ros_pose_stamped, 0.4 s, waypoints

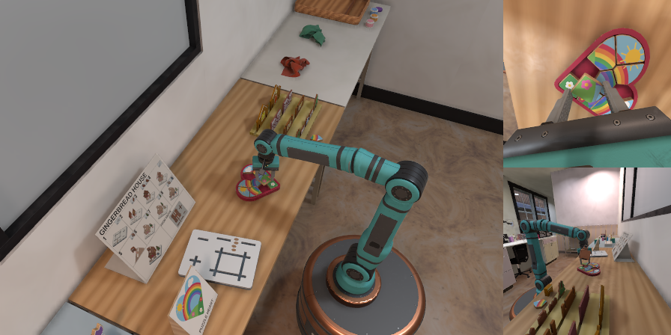R 528 -201 64, 1 0 -100, 99 13 1, 56. Base. Camera 454 975 1453, 7 -66 -75, -99 -12 1
pose: {position: {x: 0.5280, y: -0.2014, z: 0.0637}, orientation: {x: 0.659, y: 0.752, z: 0.001, w: 0.004}}
gripper: {position: 0.0559}
base: {forward: 0.0000, left: 0.0000, turn_left: 0.000}

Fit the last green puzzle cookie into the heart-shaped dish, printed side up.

pose: {position: {x: 0.5266, y: -0.1825, z: 0.0494}, orientation: {x: 0.717, y: 0.697, z: -0.001, w: 0.000}}
gripper: {position: 0.0547}
base: {forward: -0.0002, left: -0.0002, turn_left: 0.000}
